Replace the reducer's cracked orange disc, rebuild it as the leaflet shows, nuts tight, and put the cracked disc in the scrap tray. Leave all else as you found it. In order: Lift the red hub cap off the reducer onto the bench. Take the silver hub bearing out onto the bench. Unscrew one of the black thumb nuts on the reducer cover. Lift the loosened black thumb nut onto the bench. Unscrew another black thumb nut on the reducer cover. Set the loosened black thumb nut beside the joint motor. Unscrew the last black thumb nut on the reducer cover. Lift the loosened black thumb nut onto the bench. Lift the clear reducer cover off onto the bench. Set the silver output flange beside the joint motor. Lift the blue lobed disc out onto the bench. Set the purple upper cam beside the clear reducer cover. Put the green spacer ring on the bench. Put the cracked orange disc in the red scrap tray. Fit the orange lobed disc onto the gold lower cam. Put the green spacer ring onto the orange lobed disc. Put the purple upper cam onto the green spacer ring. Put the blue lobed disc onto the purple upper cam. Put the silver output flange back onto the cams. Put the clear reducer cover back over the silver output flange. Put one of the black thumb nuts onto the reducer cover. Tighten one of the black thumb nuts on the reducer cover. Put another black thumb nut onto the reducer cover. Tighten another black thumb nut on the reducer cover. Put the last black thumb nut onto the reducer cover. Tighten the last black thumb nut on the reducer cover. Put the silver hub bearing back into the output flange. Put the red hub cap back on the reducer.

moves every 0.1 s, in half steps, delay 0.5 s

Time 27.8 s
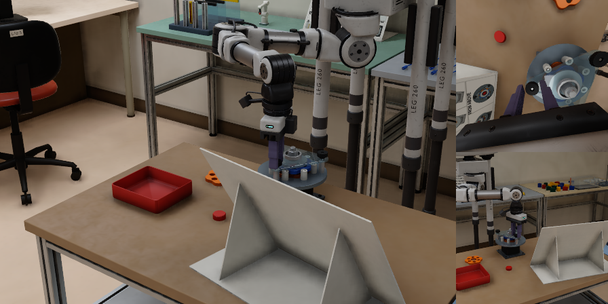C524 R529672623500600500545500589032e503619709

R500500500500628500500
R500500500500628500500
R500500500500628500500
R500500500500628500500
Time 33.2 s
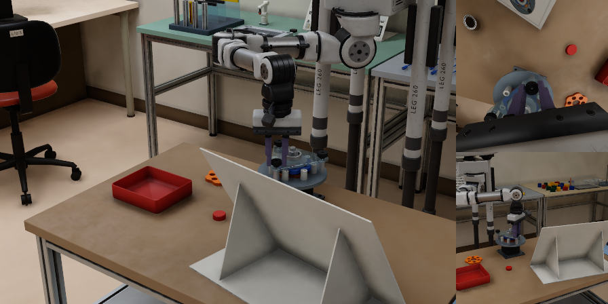C524 R529672623500600500400500507024e503625708

R500496500500588500500
R500496500500618500500
R500498500500626500500
R500502500500628500500
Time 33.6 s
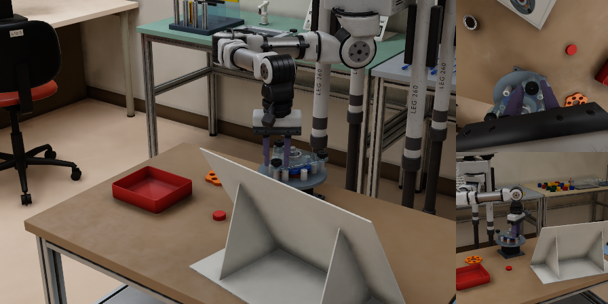C524 R529672623500600500400500507034e503625708

R500502500500628500500e499496503
R500500500500628500500
R500500500500628500500
R500500500500628500500
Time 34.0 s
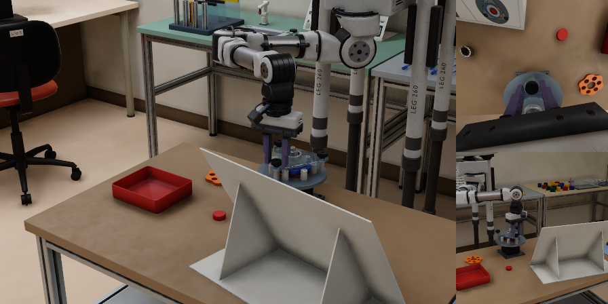C524 R529672623499600500416500555032e503623708

R500500500500626500500
R500500500500626500500
R498500501500628500500
R500500500500628500500e501490504
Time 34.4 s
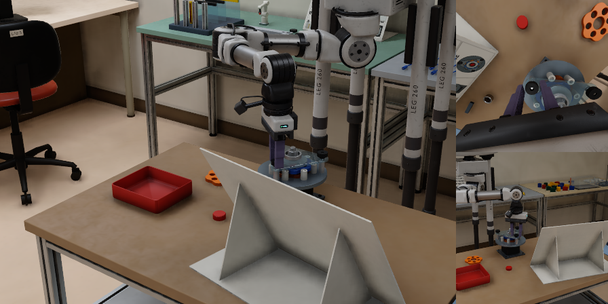C524 R529672623500600500490500600032e503621708

R500500500500628500500
R500502500500628500500
R500500500500628500500
R501500502500628500500
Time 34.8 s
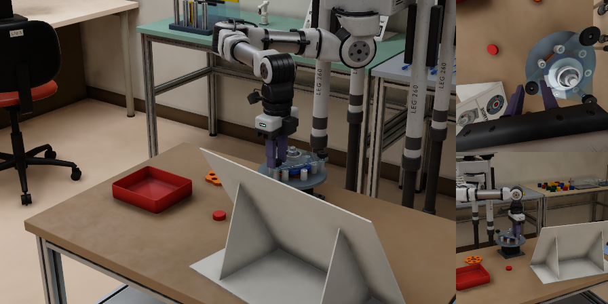C524 R529672623500600500572500570032e504618709

R500500500500628500500e503484501
R500502500500626500500
R500502500500626500500
R500500500500628500500
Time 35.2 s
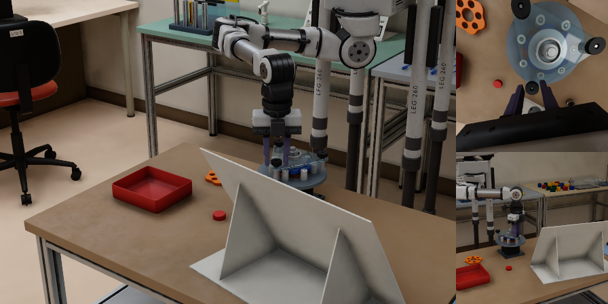C524 R529672623500600500599500487032e504615709

R500500500502628499500
R500500500502628499500
R500500500500624500468e507476500
R500500500500588500500
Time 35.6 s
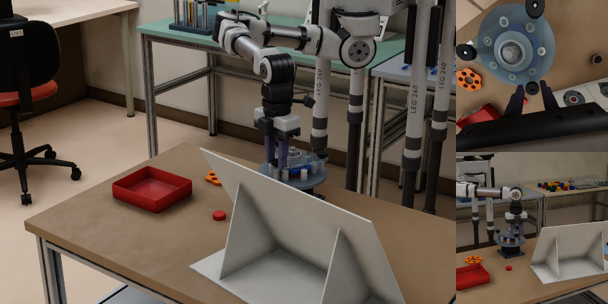C524 R529672623500600499552499415032e504611709

R500500500500540500500
hold
hold
hold
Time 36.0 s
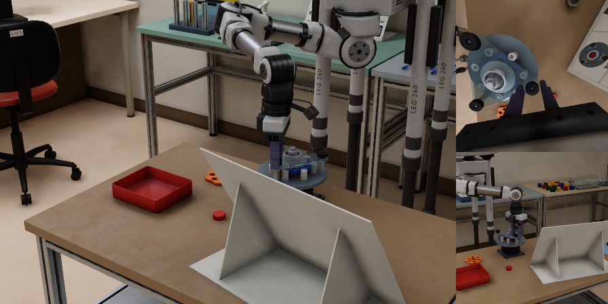C524 R529672623500600500466500406032e506606709

hold
hold
R500500500500450500500
R500498500500400500500
